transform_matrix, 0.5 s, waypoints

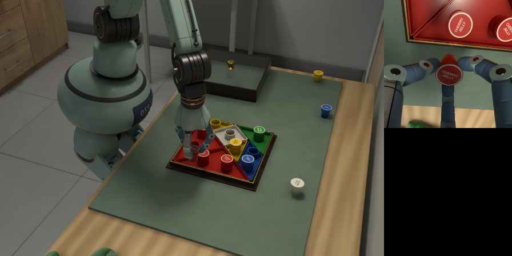R 339 -282 106, 1 -1 -100, 91 -41 1, 27, tips 0 -20 147, 20 11 146, -19 11 147. Base. Camera 675 -1141 857, -29 75 -59, 93 37 0
matrix: 0.411 0.911 0.006 0.339 0.911 -0.411 -0.011 -0.282 -0.007 0.010 -1.000 0.106; gripper: 0.027; thumb: 0.000 -0.020 0.147; index: 0.020 0.011 0.146; middle: -0.019 0.011 0.147
base: 0.000 0.000 0.000

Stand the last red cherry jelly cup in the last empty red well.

matrix: 0.399 0.917 0.001 0.307 0.917 -0.399 -0.003 -0.185 -0.002 0.003 -1.000 0.092; gripper: 0.013; thumb: 0.000 -0.013 0.144; index: 0.012 0.007 0.142; middle: -0.010 0.005 0.143
base: -0.001 0.000 0.000
